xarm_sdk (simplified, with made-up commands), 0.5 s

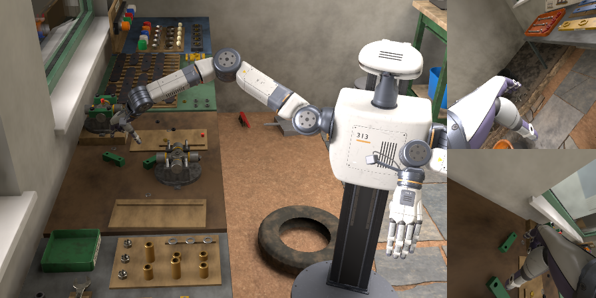R 130 -889 140, -22 2 -98, -8 -100 -1, 72, tips 15 -12 123, 15 105 124, 6 44 74, -10 40 66, -21 39 59. L 475 73 220, 0 0 -100, -100 0 0, 96, tips 15 12 123, 21 -106 124, 4 -106 125, -13 -107 122, -28 -104 102. Base. Camera 1540 -38 1085, -81 -27 -52, -32 95 1
right.set_servo_cartesian([130.2, -889.5, 140.1, -179.6, 12.5, -4.4])
right.set_gripper_position(634)
right.move_thumb(15.2, -12.4, 122.9)
right.move_index(15.2, 104.8, 124.0)
right.move_middle(6.3, 43.6, 74.2)
right.move_ring(-9.8, 40.1, 66.2)
right.move_little(-21.2, 39.0, 59.5)
left.set_servo_cartesian([475.3, 73.4, 219.8, 180.0, -0.1, -90.0])
left.set_gripper_position(850)
left.move_thumb(15.1, 12.0, 123.1)
left.move_index(21.1, -105.7, 124.2)
left.move_middle(4.0, -106.2, 125.3)
left.move_ring(-12.5, -106.9, 121.6)
left.move_little(-28.1, -104.4, 102.2)
base.move(0.0, 0.0, 0.0)

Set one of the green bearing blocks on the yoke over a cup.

right.set_servo_cartesian([107.1, -962.8, 61.6, -179.7, 0.5, -13.6])
right.set_gripper_position(633)
right.move_thumb(15.5, -12.0, 123.6)
right.move_index(14.4, 104.7, 124.0)
right.move_middle(6.3, 43.6, 74.3)
right.move_ring(-9.9, 40.2, 65.7)
right.move_little(-20.9, 39.0, 59.5)
left.set_servo_cartesian([475.6, 73.2, 219.6, 180.0, 0.0, -90.0])
